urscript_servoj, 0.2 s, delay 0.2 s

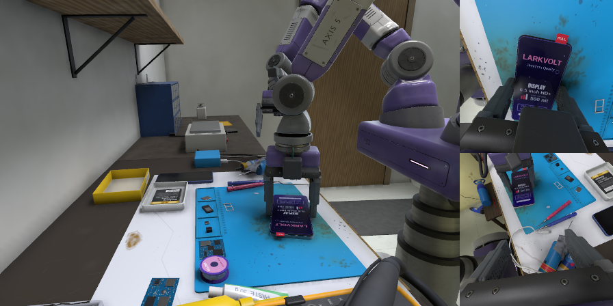R joints 19 28 11 123 39 27 58, 420 -96 125, 18 64 -74, 96 -26 0, 94. L joints -11 47 -12 107 -23 30 97, 451 145 21, -1 0 -100, 96 -27 -1, 74. Torso joints 172. Camera 605 642 284, -7 -96 -28, -100 8 -2
servoj([0.3310, 0.4920, 0.1866, 2.1534, 0.6884, 0.4787, 1.0210]) # right
rq_move(0) # right
servoj([-0.1890, 0.8190, -0.2074, 1.8647, -0.4004, 0.5322, 1.6984]) # left
rq_move(55) # left
set_torso([0.172])

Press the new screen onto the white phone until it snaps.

servoj([-0.1982, 0.8201, -0.2099, 1.8733, -0.4012, 0.5161, 1.7076]) # left
rq_move(82) # left
